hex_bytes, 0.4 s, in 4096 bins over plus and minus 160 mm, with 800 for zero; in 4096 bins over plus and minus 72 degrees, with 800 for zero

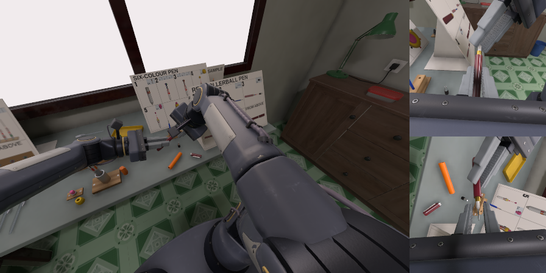R -98 346 368, -51 78 36, -67 -62 40, 18. L -148 377 348, 87 26 41, 42 0 -91, 12. Base. Camera 527, 0 71 71, 100 0 0

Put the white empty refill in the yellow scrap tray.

7F67FD807800800800FFF800800800800800800FF9800800800
